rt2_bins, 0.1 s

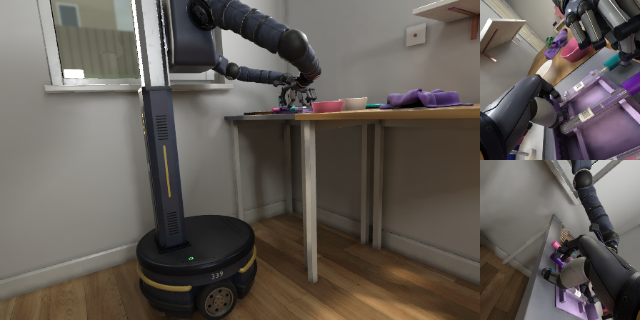R 476 -71 820, 16 45 -88, -15 89 43, 32, tips 36 24 123, 24 71 125, 6 71 125, -10 40 66, -21 39 59. L 619 -49 806, 10 -29 -95, -11 95 -30, 7, tips 15 -32 124, 15 -65 126, 7 -43 74, -10 -40 66, -22 -39 59. Base. Camera -304 -1181 807, 41 89 -17, 90 -43 -6

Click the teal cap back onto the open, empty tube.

0 128 128 128 128 128 128 160 126 128 128 128 128 128 128 128 128 128 128 128 128 128 128 128 128 128 128 128 128 240 128 128 128 128 129 127 128 128 128 128 128 128 128 128 128 128 128 128
